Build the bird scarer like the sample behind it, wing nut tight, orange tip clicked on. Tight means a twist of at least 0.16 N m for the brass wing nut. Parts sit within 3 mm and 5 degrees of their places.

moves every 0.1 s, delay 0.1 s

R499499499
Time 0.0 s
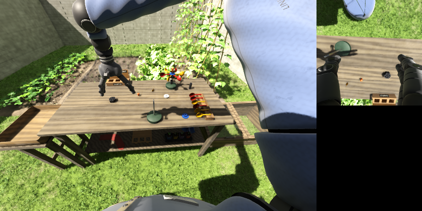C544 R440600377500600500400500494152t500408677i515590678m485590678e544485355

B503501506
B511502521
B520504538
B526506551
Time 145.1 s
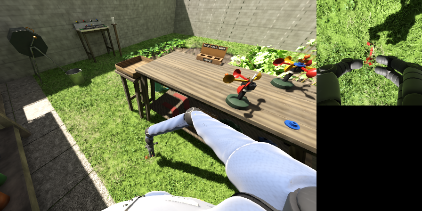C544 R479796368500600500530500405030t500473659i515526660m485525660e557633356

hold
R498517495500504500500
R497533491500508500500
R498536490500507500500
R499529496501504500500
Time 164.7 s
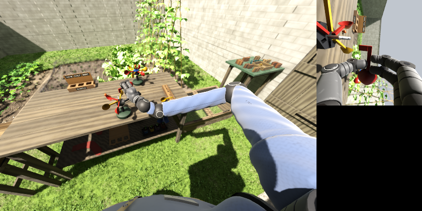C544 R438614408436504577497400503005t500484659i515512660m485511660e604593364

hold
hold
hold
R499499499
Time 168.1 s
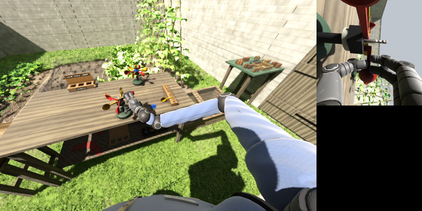C544 R437637408436503577498400503003t500485659i515511660m485511660e599609361

R499503499m500494497
hold
Ri500494497
hold
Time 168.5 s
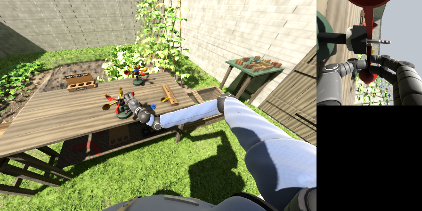C544 R437638408436503577498400503003t500485659i515511660m485511660e599610360

R499500499
hold
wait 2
Rt500504498i500497498m500497498
Rt500500501i500499500m500499500
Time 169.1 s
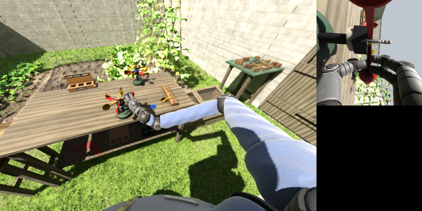C544 R437639408437503577498400503003t500485659i515510660m485510660e599610360

Rt500498500i500502500m500502500
Rt500497500i500503500m500503500
Rt500495499i500505500m500505500
Rt500492500i500510500m500510500
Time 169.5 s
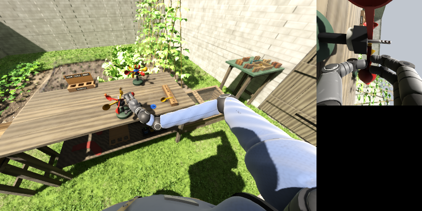C544 R437639408437503577498400503005t500484659i515512660m485512660e599610360

Rt500493500i500510500m500510500
Rt500495500i500508500m500508500
hold
hold
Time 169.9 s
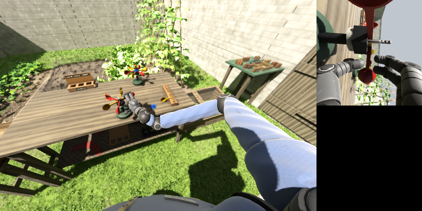C544 R437639408437503577498400503023t500476659i515522660m485522660e599610360

hold
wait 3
R505498493
R510496488e512498497
R510487489e512491500
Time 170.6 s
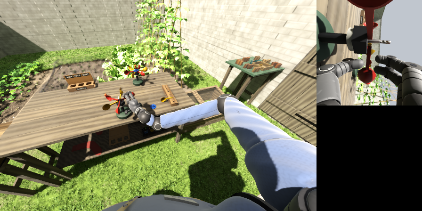C544 R438638407436503577498400503026t500475659i515524660m485523660e600610360

R506474493e511483503
R503458496e512475505
R502449498500499499500e516465506
R505461498497495496500e527453504
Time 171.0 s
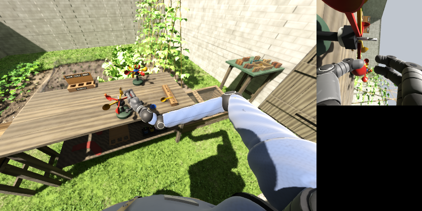C544 R441628404436503577498400503026t500475659i515523660m485523660e604604361

R508479499493492493500e535443501
R510488499491491492500e535441498
R510489498491490491500
R509490498490489490500
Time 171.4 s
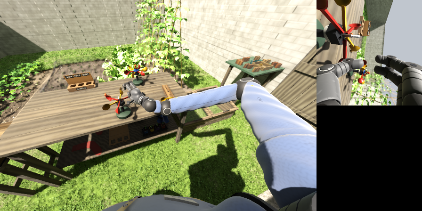C544 R444617404431514571490401510026t500475659i515524660m485523660e615583362

R511491499489488488500
R515491498488486485500e518431493
R518492498488484482500
R518491498487483480500e509447492
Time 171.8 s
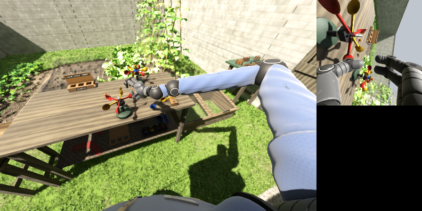C544 R449614403424534555471406519026t500475659i515524660m485524660e624558360

R520490498487481477500e502463495
R523489497488479473500e488457500
R525487497489477469500e472440504
R525487496491475467500e455429506
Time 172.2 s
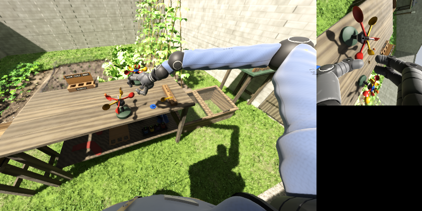C544 R458611402429565526438424520026t500475659i515524660m485524660e625538358

R524486495494475466500e441426505
R523486494497476466500e431428503
R523487493500477466500e424432499
R521488494502478469500e425439494
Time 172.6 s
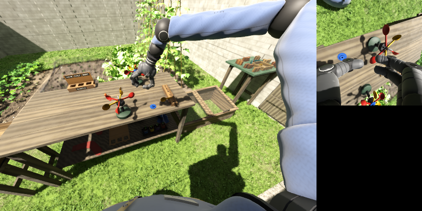C544 R471607399462593500407462496026t500475659i515524660m485524660e604508359

R518490494504481473500e431449490
R512493496503488482500e453469493
hold
R502500499500499497500
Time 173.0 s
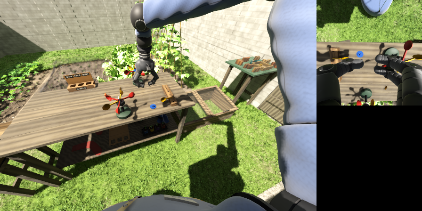C544 R480603398497600500405497470026t500475659i515524660m485524660e581488355

hold
hold
hold
R497499498
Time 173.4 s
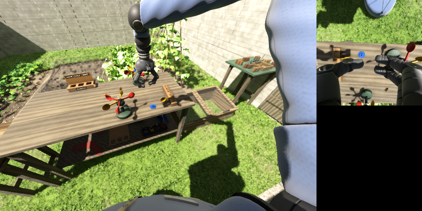C544 R481603397500600500405500469026t500475659i515524660m485524660e578487355

R497499498
hold
hold
hold
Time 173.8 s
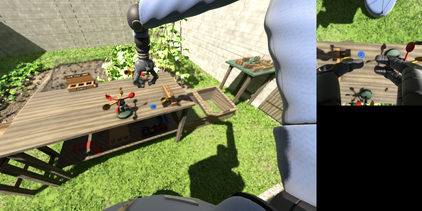C544 R480604397500600500405500469026t500475659i515524660m485524660e578487355

Rt500494506i500506506m500506506
Rt500476517i500526517m500526517
Rt500456520i500550519m500550519
Rt500445511i500555511m500555511
Rt500458502i500536502m500536502
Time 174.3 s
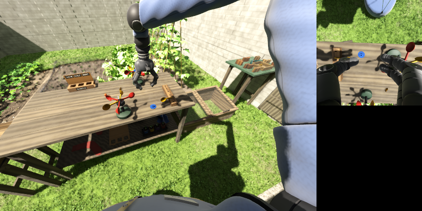C544 R480604397500600500405500469075t500451676i515549677m485549677e578487355

Rt500476496i500520497m500520497
hold
Rt500497499
R501499498500499500500t500503500i500498500m500498500
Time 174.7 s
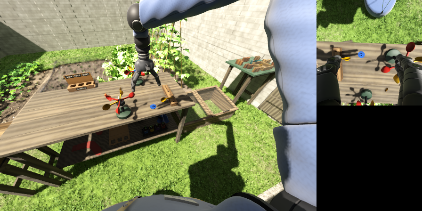C544 R480604397500600500405500469152t500409677i515588679m485588679e578487355

R519500496499492500500t500512500i500489500m500488500
R540500493498484501500t500512500i500489500
R556500490497478501500t500510499i500490499m500490499e547497486
R562500489496475500500t500507499i500490499m500490499e546494483
